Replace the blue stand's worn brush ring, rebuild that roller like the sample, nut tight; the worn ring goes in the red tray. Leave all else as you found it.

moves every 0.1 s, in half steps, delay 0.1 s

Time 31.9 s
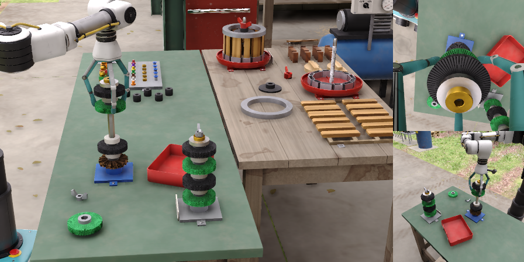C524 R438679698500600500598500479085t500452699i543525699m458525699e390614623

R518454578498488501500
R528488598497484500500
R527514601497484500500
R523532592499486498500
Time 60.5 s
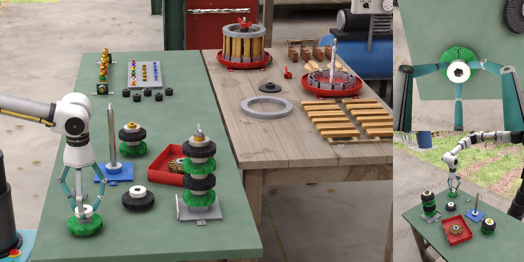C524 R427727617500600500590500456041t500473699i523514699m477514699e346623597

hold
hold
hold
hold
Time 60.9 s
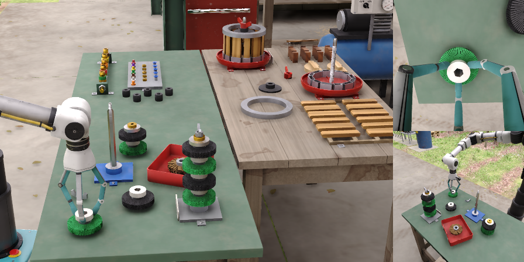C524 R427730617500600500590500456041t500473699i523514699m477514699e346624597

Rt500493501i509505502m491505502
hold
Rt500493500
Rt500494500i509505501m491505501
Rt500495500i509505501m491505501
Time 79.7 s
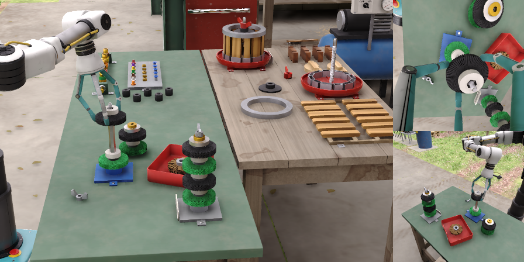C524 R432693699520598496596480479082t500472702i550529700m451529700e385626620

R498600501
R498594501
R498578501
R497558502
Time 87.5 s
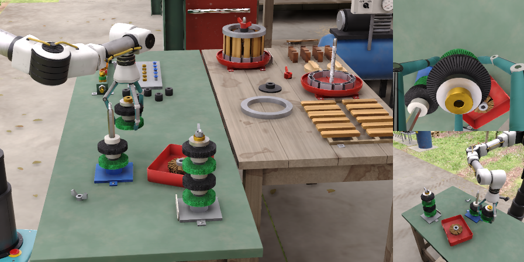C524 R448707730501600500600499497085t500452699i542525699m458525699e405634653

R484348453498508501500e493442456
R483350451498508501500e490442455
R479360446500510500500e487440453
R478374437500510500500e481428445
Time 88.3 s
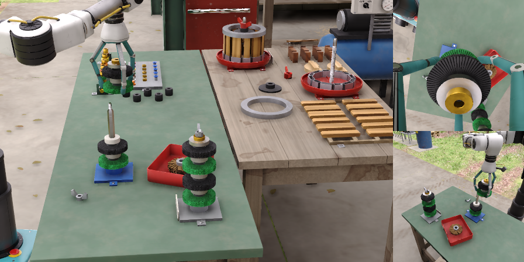C524 R442671711501600500599499487085t500452699i542525699m458525699e400614636

R473496421500514500500
R480498443500510500500
R488498469498506501500
R494498487
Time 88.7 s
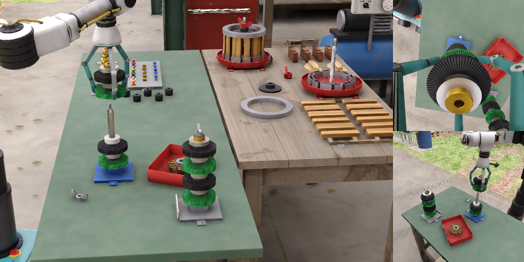C524 R438671699500600500598500480085t500452699i542525699m458525699e392613625

hold
Rm529484495
hold
hold
R498504501
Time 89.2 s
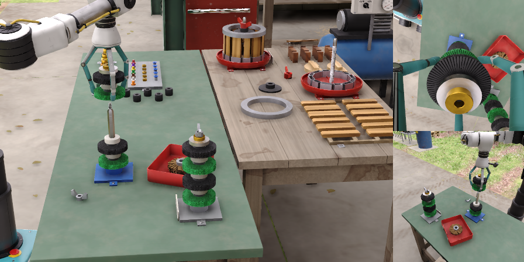C524 R438671697500600500598500479085t500452699i542525699m458526699e391613624

R498516501
R498532501
R498546501i471484495
R497554502
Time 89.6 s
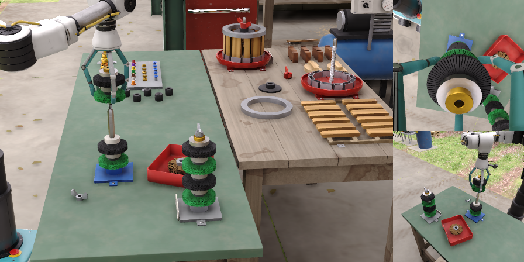C524 R438674697500600500598500479085t500452699i542525699m458526699e391614624

R497558502
R497560502
R497560502
R498560501
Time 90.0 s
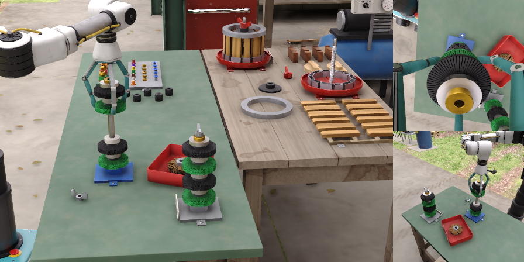C524 R438683697500600500598500479085t500452699i542525699m458526699e390618623

R500560503
R500560503
R500560503
R498558501
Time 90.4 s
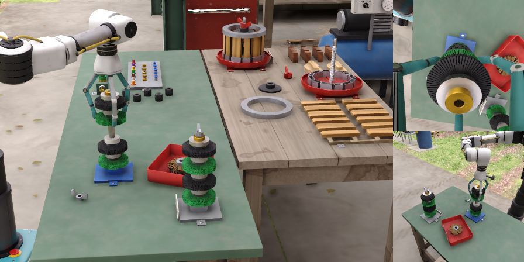C524 R438693697500600500598500479085t500452699i542525699m458525699e389622623

R498552501
R498542501
R498532501
R500520503
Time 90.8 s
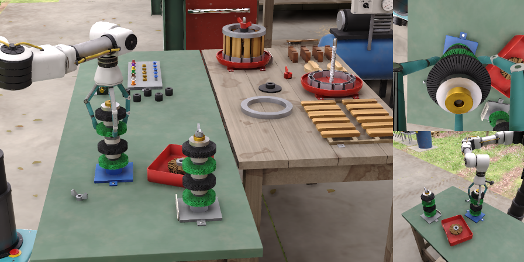C524 R438701697500600500598500479085t500452699i542525699m458525699e389626624

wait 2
Ri471485494m528485494
R498496501
hold
Rt500515499i478489497m522488497
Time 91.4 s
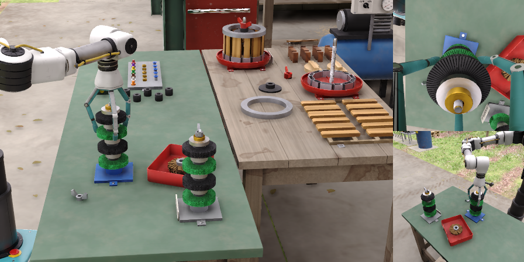C524 R438703697500600500598500479085t500452699i542525699m458525699e389627624

Rt500505500i492496500m507496500
Rt500499500i501500500m499500500
Rt500499500i501501500m499501500
Rt500499500i501501500m499501500
Rt500499500i501501500m498501500
R497494502t500495500i504503500m495503500
R497484502t500488500i509505500m491505500
R497466502i509505500m491504500
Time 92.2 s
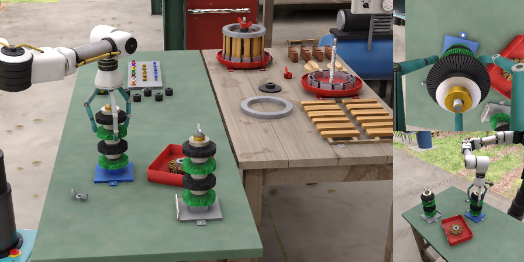C524 R438703697500600500598500479097t500445699i547528700m453528700e388627624

R498430504
R498394504i502501500
R500358503
R493340493500498500500
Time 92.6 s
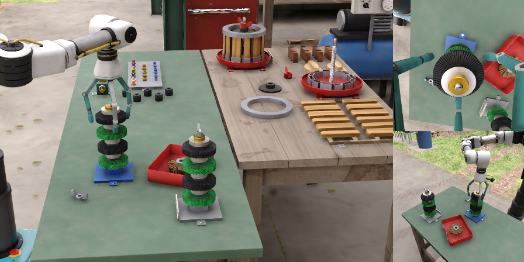C524 R438693697500600500598500479113t500437699i554532700m446531700e389624623

R473360455500492500500
R449398411500486500500
R428448370500480500500
R417490351500478500500
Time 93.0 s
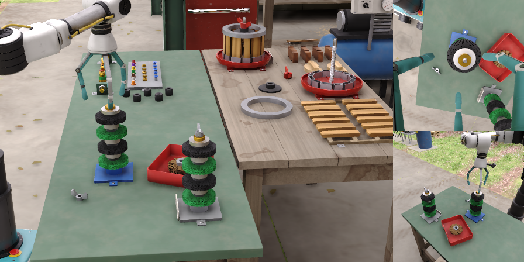C524 R434673690500600500598500483113t500437699i554532700m446531700e387615619

R423544363500478500500e357500405
R436592388498482501500
R454636420498486501500
R465660444498490501500
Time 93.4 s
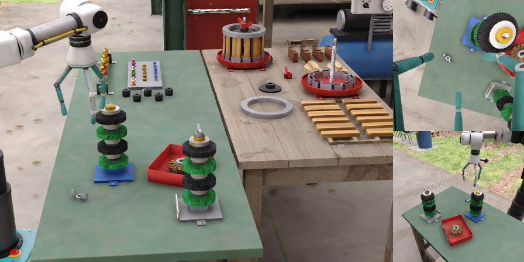C524 R423680669501600500600499494113t500437699i554532700m446531700e366614604

R473674455
R475678461498494501500
R477670465500494500500
R480652468
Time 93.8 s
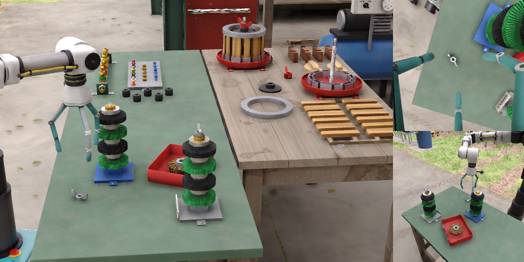C524 R419706662500600500600500497113t500437699i554532700m446531700e357621601

R483618475499496498500
R487584482
R491548491499498498500
hold
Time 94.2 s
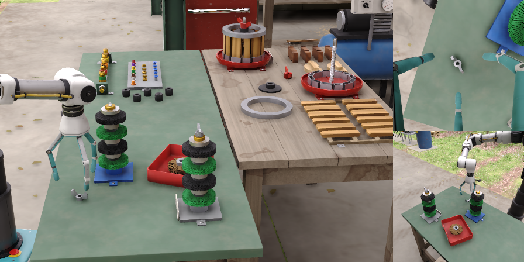C524 R417724658500600500600500500113t500437699i554532700m446531700e354627601

hold
hold
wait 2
R498508501500494500500t500507501i496497500m505497500
R500522500500488500500t500512501i491494500m509495500
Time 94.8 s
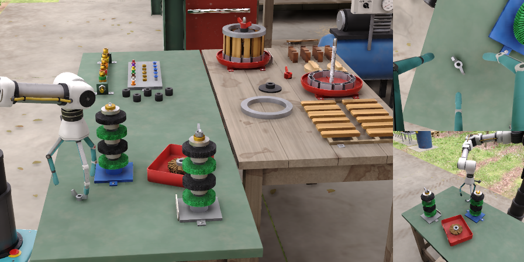C524 R417726657500600500600500500113t500437699i554532700m446531700e354627601

R500542500500486500500t500512500i490494500m510494500
R500556500t500511500i490494500m510494500e510514507
R498556501500494500500t500512500i490494500m510494500
R498546501t500512500i490494500m510494500
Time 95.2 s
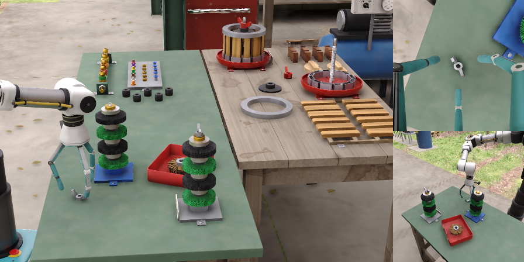C524 R417731657500600500600500506087t500451700i544525700m457525700e355629601

R498528501t500512500i489494500m511494500
Rt500513500i489494500m511494500
Rt500512500i489494500m511494500
Rt500506500i495497500m505497500
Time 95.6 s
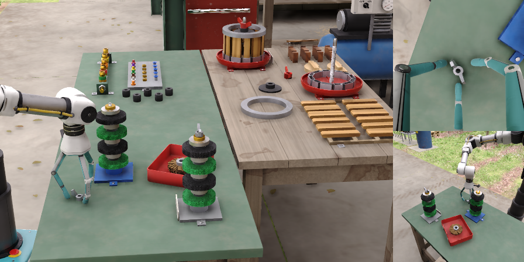C524 R417738657500600500600500507055t500468700i530517700m470517700e356631602

Rt500503500i495497500m505497500
Rt500505499i495497499m505497499
R500498503t500503500i498499500m502499500
R500500503t500505500i496497500m504498500
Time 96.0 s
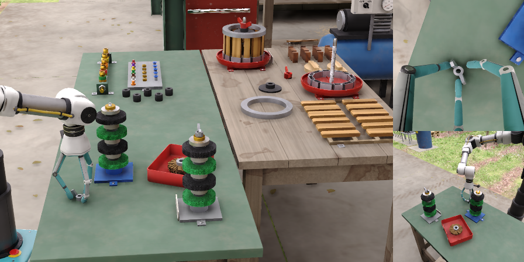C524 R417738657500600500600500507037t500476700i522513700m478512699e356631602

Rt500505500i496498500m504498500
Rt500505500i495498500
Rt500505500i496498500m504498500
Rt500505500i496497500m504498500
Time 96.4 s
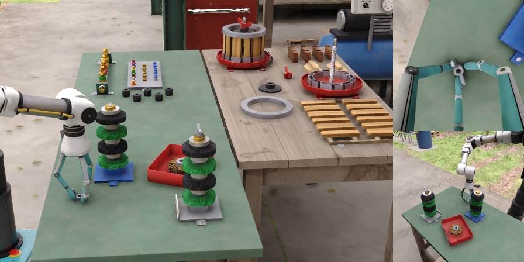C524 R417738657500600500600500507025t500483699i517510699m483510699e356631602

Rt500505500i496497500m504498500
Rt500500499i500499500m504497500
Rt500502499i497498499m502499499
Rt500510497i488493495m511494496
